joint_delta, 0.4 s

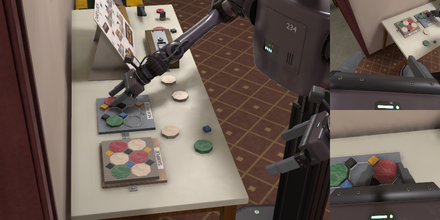R joints -45 50 16 114 -1 -36 -115, 440 -491 885, 71 -33 -62, -42 -91 0, 57. L joints -1 106 18 94 -64 51 -120, 496 370 1249, 37 -64 -68, -86 -51 1, 110. Torso joints 781. Base. Camera 1148 917 1920, -46 -68 -57, -83 55 0

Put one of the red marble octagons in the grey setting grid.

R500500500500500500500515 B500500500
